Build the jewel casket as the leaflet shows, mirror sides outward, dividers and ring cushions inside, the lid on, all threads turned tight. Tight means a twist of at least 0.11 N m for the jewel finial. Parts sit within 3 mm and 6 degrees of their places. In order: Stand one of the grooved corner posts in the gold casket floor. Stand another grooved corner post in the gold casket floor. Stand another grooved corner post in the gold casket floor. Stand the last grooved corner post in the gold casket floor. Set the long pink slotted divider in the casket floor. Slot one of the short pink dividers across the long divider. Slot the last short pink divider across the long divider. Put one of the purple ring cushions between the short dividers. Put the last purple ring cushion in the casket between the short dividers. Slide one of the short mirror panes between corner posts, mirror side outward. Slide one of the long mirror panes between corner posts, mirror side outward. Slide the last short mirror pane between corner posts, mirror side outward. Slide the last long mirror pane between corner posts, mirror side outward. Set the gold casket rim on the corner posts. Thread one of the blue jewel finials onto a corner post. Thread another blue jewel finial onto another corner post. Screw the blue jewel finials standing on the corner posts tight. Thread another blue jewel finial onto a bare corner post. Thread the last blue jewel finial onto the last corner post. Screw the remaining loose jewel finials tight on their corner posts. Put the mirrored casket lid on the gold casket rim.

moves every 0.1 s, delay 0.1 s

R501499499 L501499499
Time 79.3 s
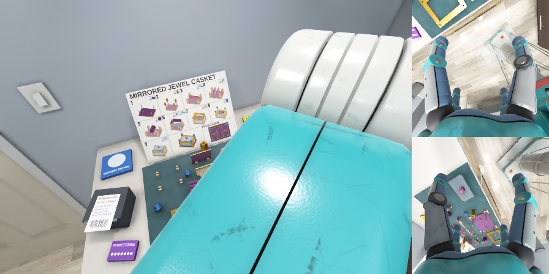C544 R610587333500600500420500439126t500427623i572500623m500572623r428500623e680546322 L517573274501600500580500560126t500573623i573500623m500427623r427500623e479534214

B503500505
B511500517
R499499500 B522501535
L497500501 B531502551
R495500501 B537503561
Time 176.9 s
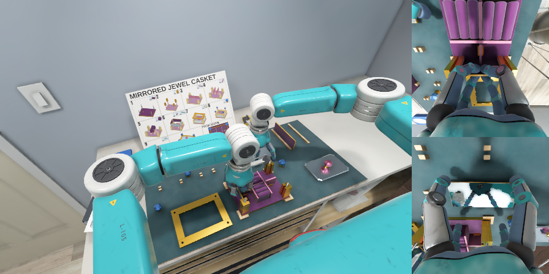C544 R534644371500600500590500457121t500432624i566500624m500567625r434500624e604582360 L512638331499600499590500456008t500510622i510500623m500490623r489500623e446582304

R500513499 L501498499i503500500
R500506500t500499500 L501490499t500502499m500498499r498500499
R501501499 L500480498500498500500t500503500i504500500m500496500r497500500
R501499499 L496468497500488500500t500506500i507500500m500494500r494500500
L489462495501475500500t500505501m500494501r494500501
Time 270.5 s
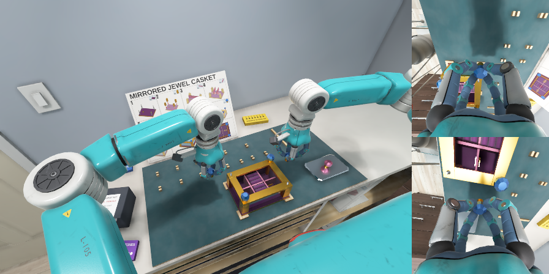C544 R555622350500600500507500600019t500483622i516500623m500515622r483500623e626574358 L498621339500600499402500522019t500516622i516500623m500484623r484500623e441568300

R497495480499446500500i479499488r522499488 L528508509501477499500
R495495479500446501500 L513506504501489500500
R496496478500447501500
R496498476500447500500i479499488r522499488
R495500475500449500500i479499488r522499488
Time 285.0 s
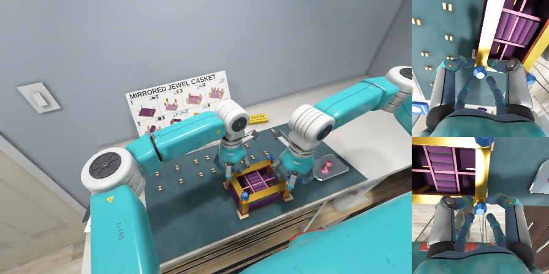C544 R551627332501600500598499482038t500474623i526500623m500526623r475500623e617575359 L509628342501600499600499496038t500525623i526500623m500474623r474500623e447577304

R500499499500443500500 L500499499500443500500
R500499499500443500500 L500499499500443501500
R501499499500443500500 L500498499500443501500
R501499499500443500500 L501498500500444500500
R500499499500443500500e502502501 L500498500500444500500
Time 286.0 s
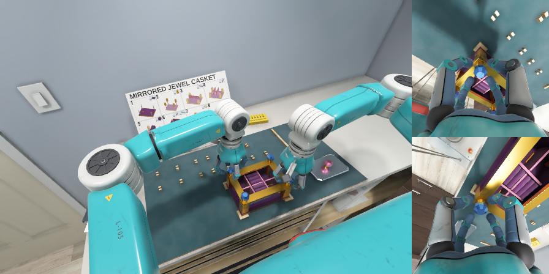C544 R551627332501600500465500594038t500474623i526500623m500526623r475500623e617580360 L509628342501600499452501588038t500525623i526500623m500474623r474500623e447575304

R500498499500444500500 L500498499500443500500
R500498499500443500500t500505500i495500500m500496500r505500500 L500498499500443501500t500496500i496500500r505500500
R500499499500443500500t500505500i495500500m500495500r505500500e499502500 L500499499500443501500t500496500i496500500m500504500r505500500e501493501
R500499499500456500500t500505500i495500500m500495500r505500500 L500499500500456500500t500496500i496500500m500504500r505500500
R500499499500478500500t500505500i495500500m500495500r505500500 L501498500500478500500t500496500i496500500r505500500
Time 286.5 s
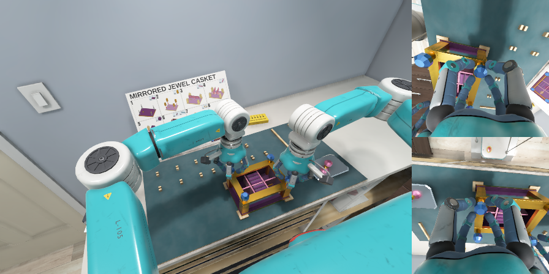C544 R551627332501600500402501518026t500481623i520500623m500521623r481500623e617581360 L509628342500600499400501504029t500520623i521500623m500478623r480500623e447572304

Rt500505500i494500500m500495500r506500500 L500498499t500496500i495500500m500504500r505500500
Rt500501499i498500499m500498499r503500499 Li495500500m500504500r506500499
Rt500507496i490500494m500490495r511500494 Lt500501500i501500500m500504500r501500499
R500499499500513500500t500513493i481500489m500482490r520500489 L501499499500513500500t500497499i495500498m500503499r506500497
R500499499500535500500t500516491i477500486m500478487r524500485 L501499499500535500500t500490495i486500493m500512494r515500492
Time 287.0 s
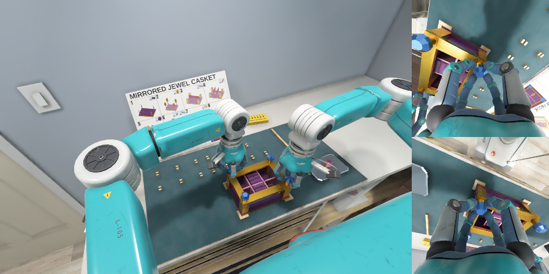C544 R551627332501600500400501509021t500484623i517500623m500518623r483500623e617582360 L508628342501600499400500495023t500518624i519500624m500482623r483500624e447572304

R500498499500551500500r523500487 L500499499500551499500t500484492i478500489m500519490r523500488
R500498499501557500500t500512493i482500490m500482490r520500489 L500499499500556499500t500483491i477500487m500521488r524500486
R500498499501557500500t500511495i484500492m500484492r517500491 L500498499500557500500
R501498500500557500500t500512493i482500490m500482490r519500489e501493499 L500498499501557500500
R501498500500557500500t500514493i480500489m500480489r522500488 L500498499500557500500
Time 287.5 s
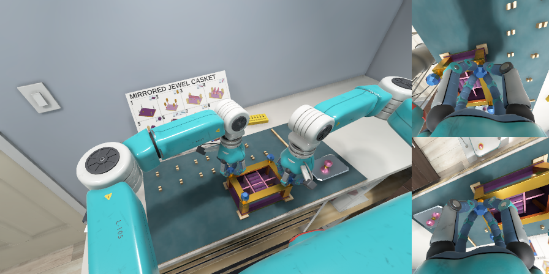C544 R551628332501600500449500586020t500484623i516500623m500517622r483500623e617580360 L509628342501600499437501578019t500516623i517500623m500483622r484500623e447574304

R501498500501557500500t500515492i478500487m500479488r522500487 L500498499500557500500
R501498499501557500500 L500498499500557500500
R501498499500557500500 L500498499500557499500
R501498499500557500500 L500498499500557499500
R501498499500557500500 L500498499500557500500
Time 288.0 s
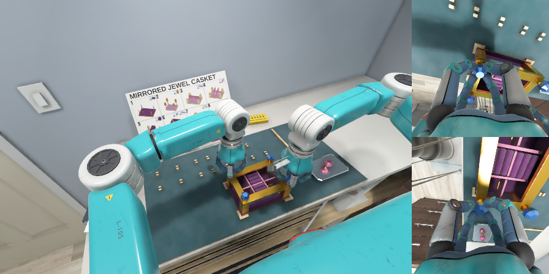C544 R551628332500600500550500587019t500485623i516500623m500517622r484500623e617578360 L509628342501600499537501593019t500516623i517500623m500483622r484500623e447576304

R502498499500557500500e501493499 L500498499500557500500
R502498499500557500500 L500498499500557500500
R502498499500557499500 L500498499500557499500
R502498499500557499500 L500498500500557499500
R501498498501557500500 L500498500500557499500
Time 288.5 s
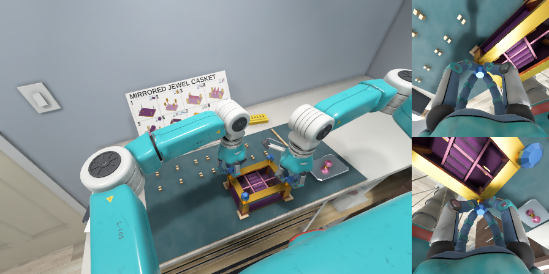C544 R551628332500600500600500499019t500484623i516500623m500517622r484500623e617575359 L509628342501600498599499514019t500516623i517500623m500484622r484500623e447577304

R501498498501557500500 L500498499501557500500
R502498499500557500500e502492499 L500498499501557500500
R501497499500557500500 L500498499500557500500
R501498498500557499500 L501498499500557500500
R501498498500557500500 L501498499500557500500
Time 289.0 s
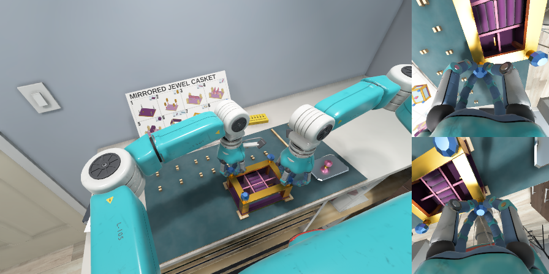C544 R551628332500600501549500413019t500485623i516500623m500517622r483500623e617572359 L508628342501600499561499420019t500516623i517500623m500484622r484500623e447578304

R501497498500557500500 L501498499500557500500
R501497499500557500500 L501498499500557500500
R500498499500557500500t500508496i489500495m500489495r512500494e500493499 L500498499500557500500t500492497i488500495m500511495r512500495
R500498499500557500500t500499500i499500500m500499500r501500500 L500498499500557500500t500501500i499500500m500501500r501500500
R500497499500544500500t500498500i501500500m500501500r499500500 L500498499500545500500t500501500i501500500m500499500r499500500
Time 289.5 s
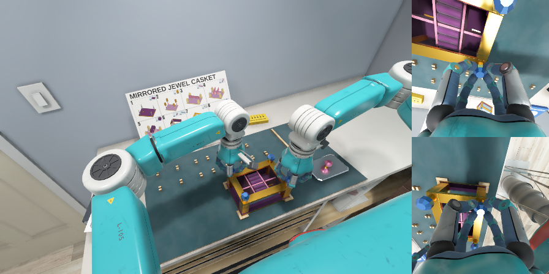C544 R551628332500600500448501415020t500484623i517500623m500518623r483500623e618569359 L509628342501600499461500408020t500516623i517500623m500483623r484500623e447579304

R500498499500522500500t500497500i502500500m500503500r497500500 L500499499499522500500t500503500i502500500m500498500r498500500
Rt500497499i503500499m500503499r497500499 L500499499499506500500t500503499i503500499m500497499r497500499
Rt500493500i507500500m500507500r493500500 Lt500507499i507500499m500493499r491500499
R500498499500487500500m500505500 L501499499501487500500t500506500m500492500
R500498499500465500500 L501499499501465500500m500495501r494500500
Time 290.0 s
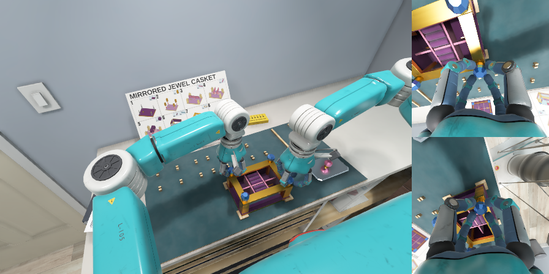C544 R551627332500600500426501432032t500478623i522500623m500523622r478500623e618569359 L508628342501600498437499423031t500522622i522500623m500478622r478500623e447580304

R501499499500449500500 L500498499500449500500i502500501
R501499500500444500500t500499500 L500498499500444500500
R500499499500443500500m500501501e501503501 L500499499500443501500t500501500
R500499499500443500500 L500499499500443501500
R500499499500443500500 L500498499500443500500
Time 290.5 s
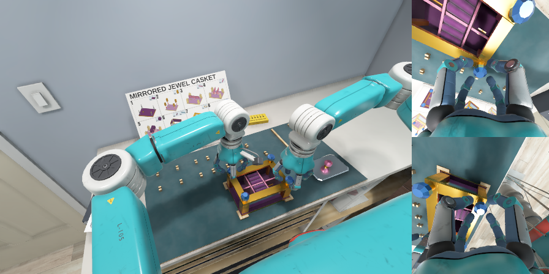C544 R551627332501600500512500401037t500475623i525500623m500525623r475500624e618572359 L508628342500600499526499403038t500525623i526500623m500474623r474500623e447579304

R500499499500443500500 L501498499500443500500
R500498499500443500500 L501499499500443500500
R501498499500444500500 L500499499500443500500
R501499499500443501500e501504500 L500499499500443501500
R500499499500443501500 L500499499500443501500
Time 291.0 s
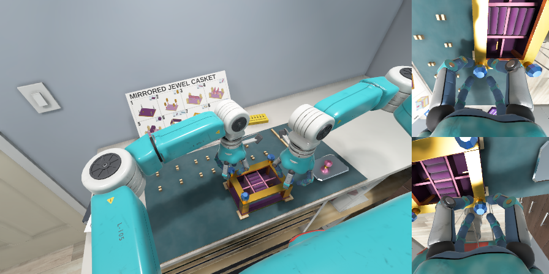C544 R551627332501600500596500471038t500474623i525500623m500526624r475500624e617575359 L508628342501600499599499485038t500526623i526500623m500474623r474500623e447578304

R500499500500443500500 L501498499501443500500
R500499500500443500500 L500498499501443500500
R500498499500443500500 L500499500500444500500
R501498499500444500500 L501499500500444500500
R501499499500444500500e500502500 L501498499500443501500
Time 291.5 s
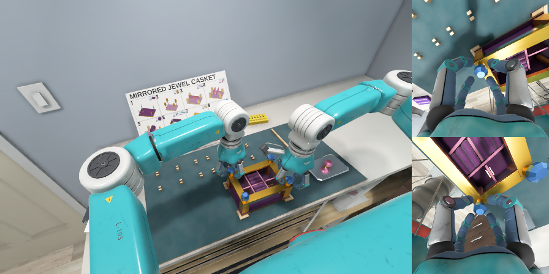C544 R551627332501600500579499561038t500474623i525500623m500526624r475500624e617577360 L509628342501600499570500572038t500526623i526500623m500474623r474500623e446577304

R500499499500443500500 L500498499500443501500
R500499499500443500500 L500499499500443500500
R500499499500443500500 L500499499500443500500
R500498499500443500500 L500499499500443500500
R501498499500443500500 L500499499500443500500
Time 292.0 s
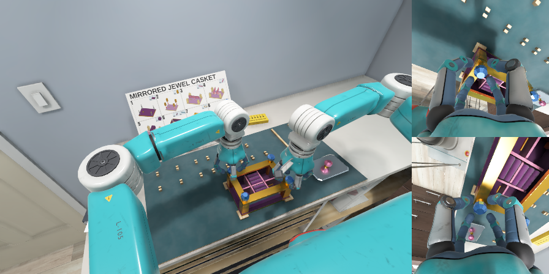C544 R551627332501600501486500599038t500474623i525500623m500526624r475500624e617579360 L509628342501600499472501596038t500526623i526500623m500474623r474500623e447575304

R501499499500443500500t500505500i494500500m500494500r506500500 L500498499500443501500t500495500i494500500m500505500r505500500
R500499499500443500500 L501498499500443501500
R500499499500443500500m500494500r506500500 L501499499500443500500i494500500m500505500
R500499500500443500500t500505500i494500499m500494499r506500499e500501500 L500499499500443500500t500495500i494500500m500505500r505500500
R500499499500456500500i494500499m500494499r506500499 L500498500500456500500t500495500i494500500m500505500r505500500
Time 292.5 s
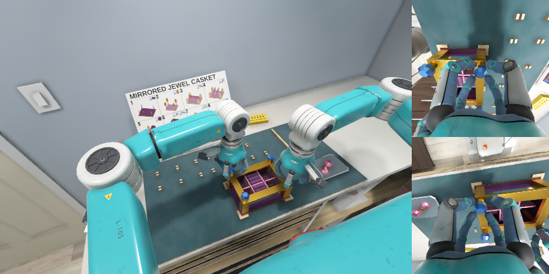C544 R551627332500600500407500536028t500479623i520500623m500520624r480500624e617582360 L509628342501600499403501523029t500521623i520500624m500479623r479500623e447573304

R501498499500478500500t500505500i495500500m500494500r506500500 L501498500500478500500i494500500m500505500r505500500
Rt500501500i499500500m500499500r501500500 Lt500495500i498500499m500506500r505500500
Rt500506497i491500495m500491495r510500495 L500499499t500497499i493500497m500505498r504500498
Rt500512494i482500490m500482490r518500490 Lt500492496i484500492m500514493r513500494
R500499499500513500500t500515491i477500486m500477486r523500486 L500499499500513500500t500489494i480500490m500518490r517500491
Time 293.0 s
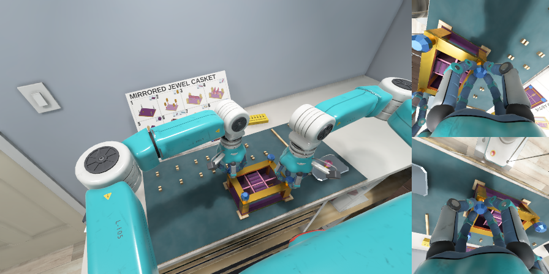C544 R551627332500600500400500507021t500483623i517500623m500517623r483500623e617582360 L509628342501600499400501493022t500517624i517500624m500482624r482500624e447573304

R500498499500535500500 L500499499500535500500i482500490
R501498499500551500500 L500498499500551500500
R501498499500556500500t500514493i479500488 L500498499500556500500
R500498499500557500500 L501498499500557500500t500489494i481500489m500519489r518500490
R500498499500557500500 L501498499500557500500t500487493i479500488m500521488r520500489
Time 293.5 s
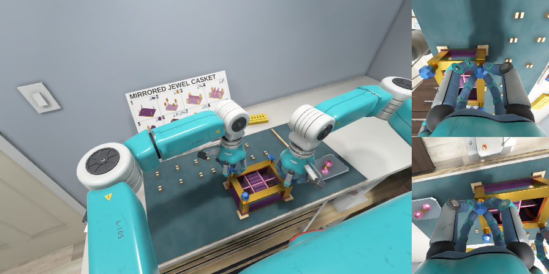C544 R551628332500600500440500580019t500483622i517500622m500516622r484500623e617581360 L509628342500600499430501571020t500516623i516500623m500483623r483500623e447575304

R500498499500557500500e502492500 L500498499500557499500t500486492i477500486m500523487r522500487
R500498499500557500500 L500498499500557499500
R500498499501557500500 L500498498501557500500
R500498499500557500500 L500498498501557500500
R500498499500557500500 L500498498500557500500
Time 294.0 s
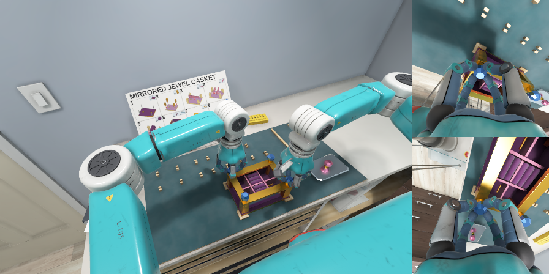C544 R551628332500600500531499595019t500483622i517500622m500516622r484500623e617578360 L509628342500600499517501599019t500516623i516500623m500483623r483500623e447576304

R500498499500557500500 L500498499499557500500
R500498499501557500500 L500498499500557500500
R500498499501557500500 L500498499500557499500
R500498499500557500500 L500498499500557499500
R501498499500557500500e500493499 L500498499500557500500
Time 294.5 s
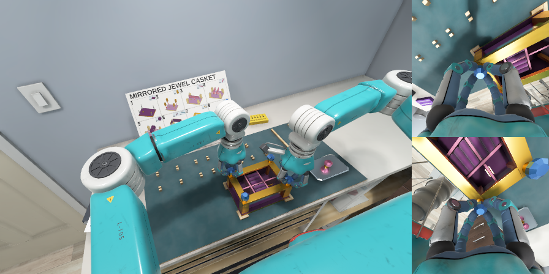C544 R551628332500600501598499520019t500483622i517500622m500516622r484500623e617576360 L509628342501600499594500534019t500516623i516500623m500483623r483500623e447578304

R501497499500557500500 L500498499500557500500
R501498499500557500500 L500498499500557500500
R501498499500557500500 L500498499500557500500
R501497499500557499500 L500498499500557500500
R501498499500557499500 L500498499500557500500
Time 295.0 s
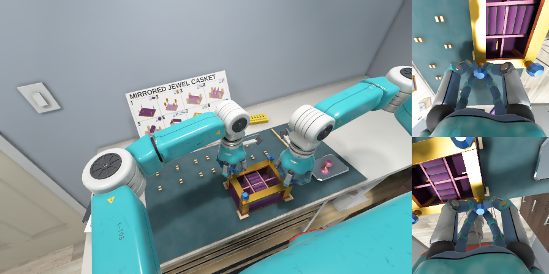C544 R551628332500600500566500425019t500483623i517500622m500516622r484500623e618573359 L509628342501600499576499435019t500516623i516500623m500483623r483500623e447579304

R501498499500557500500e501492499 L500498499500557499500
R501498499500557500500 L500498499500557500500
R501497499500557500500 L500498500500557500500
R501498499500557500500t500507497i489500495m500489495r512500495 L500498500500557500500t500493496i488500494m500512494r512500494
R501498499500557499500t500499500i499500500m500499500r501500500 L500498499500557500500t500499500i499500500m500501500r501500500
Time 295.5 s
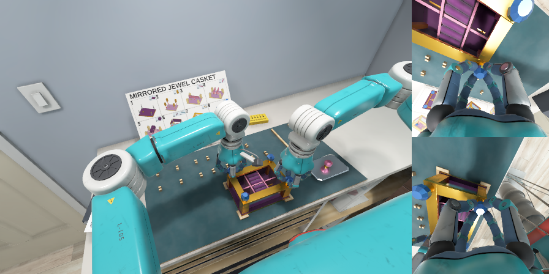C544 R551627332500600500467500406019t500483622i517500622m500516622r484500623e618570359 L509628342501600499481499402019t500516623i516500623m500483623r483500623e447580304

R501497499500545499500t500498500i501500500m500501500r499500500 L500498499500545500500t500501500i501500500m500499500r498500500
R501498499500522500500t500497500i503500500m500502500r498500500 L500498499500522500500t500503500i502500500m500498500r497500500
Rt500497499i504500499m500503499r497500499 L501498499500506500500t500504499i503500499m500497499r496500499
Rt500494500i506500500m500507499r493500499 Lt500508500i508500499m500493499r493500500
R500499499500487500500i506500500r493500499 L501499499500487500500t500506500
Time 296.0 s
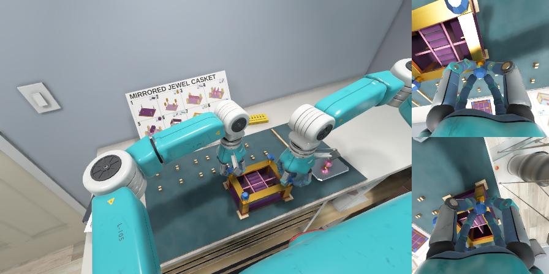C544 R551627332500600500425500434027t500480622i520500623m500519623r480500623e618569359 L509628342501600499435500424027t500520622i519500623m500480623r480500623e447580304

R500499499500465500500m500505500r495500500e499501500 L500499499500464500500m500495500
R500499499500449500500m500503501 L500499499500448500500
R500498499500443500500 L500498499500444501500t500501500i501500500
R501498499500442500500t500499500 L501498499500443501500
R501499499500443500500 L501498499500443500500
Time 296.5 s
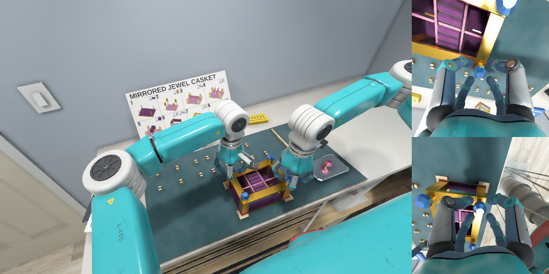C544 R551627332501600500492500400037t500475623i525500623m500526623r475500623e618571359 L508628342500600499505499400038t500525623i526500623m500474623r474500623e447579304

R500499499500443500500 L500499499500442500500
R500499499500443500500 L500499500500442500500
R500499499500443501500e502503501 L500498500500443501500
R500499499500442501500 L500498499500443501500
R500498500500442500500 L500499499501442500500
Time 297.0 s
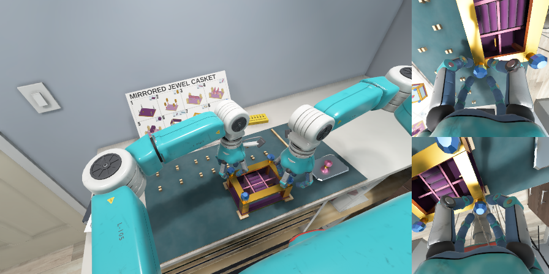C544 R551627332500600500583500444038t500474623i525500623m500526623r475500623e618574359 L508628342500600498590499456038t500526623i526500623m500474623r474500623e447578304

R500499499500443500500 L500499499501443500500
R501499499500443500500 L500499499500443500500
R501499499500443500500 L501498499500443500500
R500498499500443500500 L501498499500442501500
R500499499500442500500 L500499499500442501500
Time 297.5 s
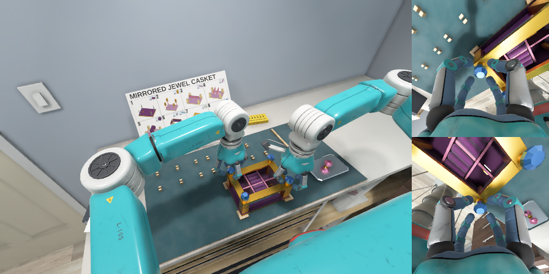C544 R551627332501600500589499545038t500474623i525500623m500526623r475500623e617577360 L509628342501600499582500557038t500526623i526500623m500474623r474500623e447577304

R501499500500442500500e500503500 L500499499500443500500
R500499499500443500500 L500498499500443500500
R500498499500443500500 L501498499500443500500
R500499499500442500500 L501498500500442501500
R501499499500442500500t500504500i496500500m500495500r504500500 L500499500500442501500t500496500i495500500m500504500r505500500
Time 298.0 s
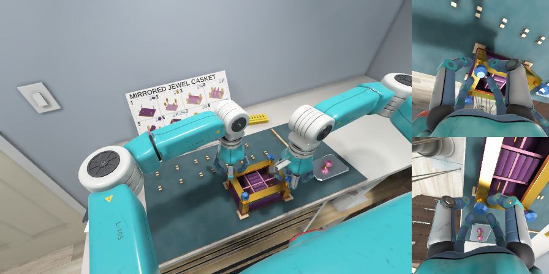C544 R551627332501600501504499600038t500474623i525500623m500526623r475500623e617579360 L509628342501600499490501599038t500526623i526500623m500474623r474500623e447576304

R501499499500443500500 L500499499500443500500
R500499499500443500500t500504500i496500500m500495499r504500500e500500500 L500499499500443500500t500496500m500504500r505500500
R500499499500443500500t500504500i496500500m500494499r504500500 L500498499500443501500t500496500i495500500m500505500r505500500
R500498500500455500500t500504500i496500500m500495500r504500500 L501498499500455501500t500496500i495500500r505500500
R500498500500478500500t500504500i496500500r504500500 L501498499500478500500t500496500i495500500m500505500r505500500
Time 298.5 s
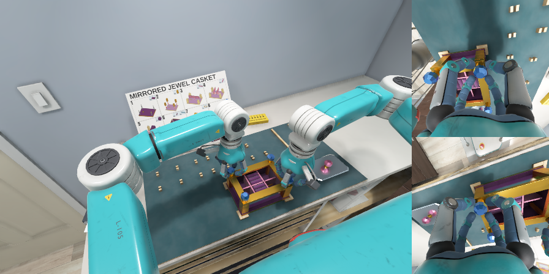C544 R551628332501600501416500554027t500480623i520500623m500520623r479500623e617580360 L508628342500600499409501541028t500520623i520500623m500479623r480500623e447574304

R500499499500494500500t500504500i496500500m500496500r504500500 L500499499500494500500t500496500i495500500m500505500r506500500
Rt500502500i495500500m500499500r504500500 Lt500501500i499500500m500505500r501500500
R501499499i499500499m500498499r501500499 Lt500498499i495500498m500504498r506500497
R501499499500513500500t500506497i490500495m500488495r510500495 L500499499500512500500t500492496i486500493m500512493r515500492
R500499499500534500500t500512493i482500490m500480489r518500490 L500499499500534500500t500485492i479500488m500519488r522500487
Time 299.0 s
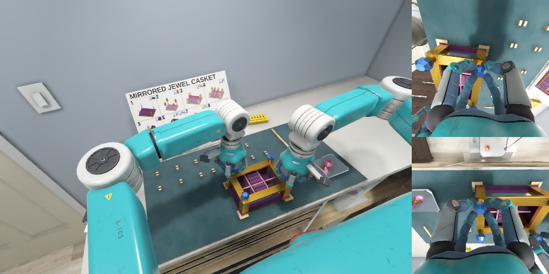C544 R551627332500600501411500546022t500482623i518500623m500518624r482500623e617581360 L509628342501600499405501533022t500518623i517500623m500483623r483500624e447574304

R500499499500549500500t500515491i478500487m500476486r522500487 L500499499500550500500t500485492i477500486m500521487r524500486
R500498499500554500500t500514492r521500488 L500498499500555499500i478500487m500521488
R501498499500555500500i479500488m500478487 L500498499500555499500t500488494i480500489m500518490r521500488
R501498499500556500500 L500498499500555500500t500486493i478500488m500520489r523500487
R501498499500556500500r520500489 L500498499501555500500
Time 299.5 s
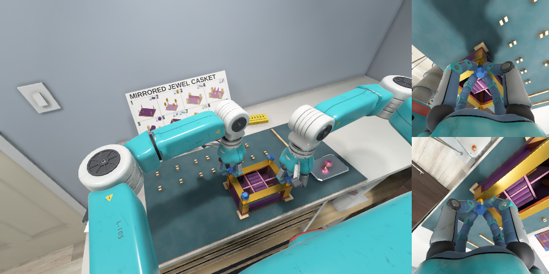C544 R551628332500600500482500598019t500484622i516500622m500516623r484500622e617580360 L509628342501600499468502595020t500517622i516500623m500484622r484500623e447576304

R501498499500555500500e500492499 L500498499500555499500
R501498499500555500500 L500498499500555500500
R501498499500555500500 L500498499500555500500
R501498499500555500500 L500498499500555500500
R501498499500555499500 L500498499500555499500
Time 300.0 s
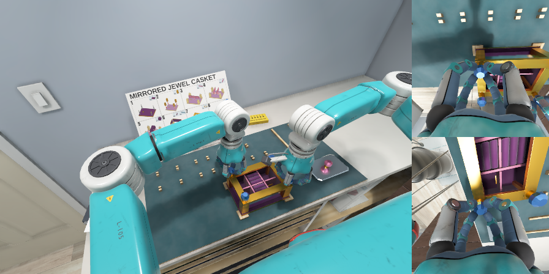C544 R551628332500600500575500567019t500484622i516500622m500516623r484500622e618577360 L509628342501600499564501577019t500516622i516500623m500484622r484500623e447577304

R501498499500555499500 L500498499500555499500
R501498499501555500500 L500498499500555500500
R501498499501555500500 L501498499500555500500
R501498499500555500500e500492499 L501498499500555500500
R501498499500555500500 L500498499500556500500
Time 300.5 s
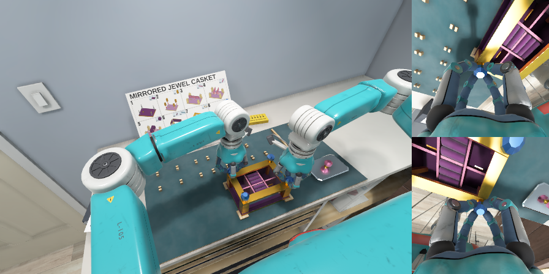C544 R551628332501600500596500471019t500484622i516500622m500516623r484500622e618575359 L509628342501600499599499485019t500516622i516500623m500484622r484500623e447578304

R501498499500555500500 L500498499500556500500
R501498499500556500500 L500498499500555499500
R501498499500555500500 L500498499500555499500
R501498499500555500500 L500498499500555500500t500491496i484500492m500514493r516500492
R501498499500555499500 L500498499500555500500t500490495i483500491m500515493r517500491
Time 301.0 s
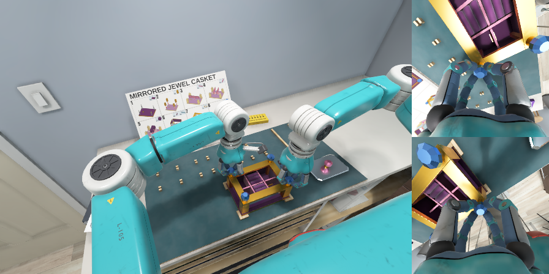C544 R551628332500600500526500403019t500484622i516500622m500516623r484500622e618572359 L509628342501600499539499408019t500517622i516500623m500484622r484500623e447579304

R501498499500543499500 L500498499500543500500i484501492m500514494r516501492
R501498499500521500500 L500498499500521500500t500490495m500514493
R501498499500506500500 Lt500489494i482501490m500516491r519501490
L500498499500501500500t500487493i480501488m500519489r521501488
Lt500486493i478501487m500520489r523501487
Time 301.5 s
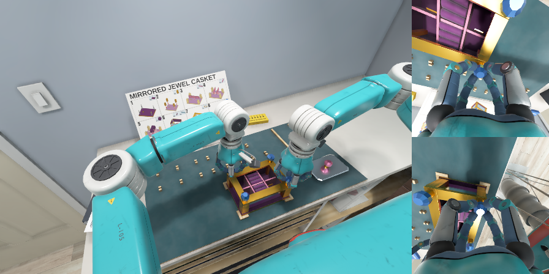C544 R551628332501600500476500403019t500484622i516500622m500516623r484500622e618572359 L509628342501600499491499400020t500517622i516500623m500484622r484500623e447580304

hold
R501498499501508500500 Li478501487
R501498499501522500500e499495499 Li478501487
R501498499500524500500
R501498499500513500500
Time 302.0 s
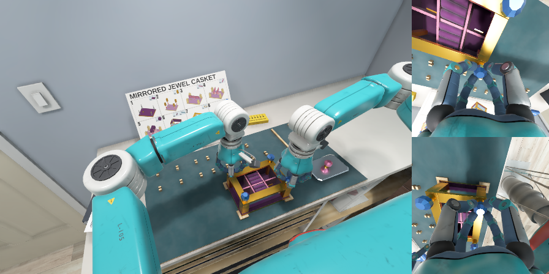C544 R551628332500600501458501409019t500484622i516500622m500516623r484500622e618570359 L509628342501600499491499400019t500516622i516500623m500484622r484500623e447580304

hold
hold
L500498499500515500500
L500498499500527500500
L500498499500521500500
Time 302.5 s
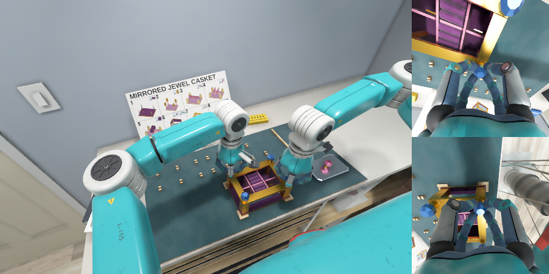C544 R551628332500600500452501412019t500484622i516500622m500516623r484500622e618570359 L509628342501600499477499403019t500516622i516500623m500484622r484500623e447580304

hold
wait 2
Rt500507497i489500495m500488495r511500495 Lt500493496i488500494m500511495r512500494
Rt500501500i499500500m500499500r501500500 Lt500501500i499500500m500501500r501500500
Rt500498500i501500500m500501500r499500500 Lt500502500i501500500m500499500r499500500
Rt500497500i503500500m500502500r498500500 Lt500502500i502500500m500497500r497500500
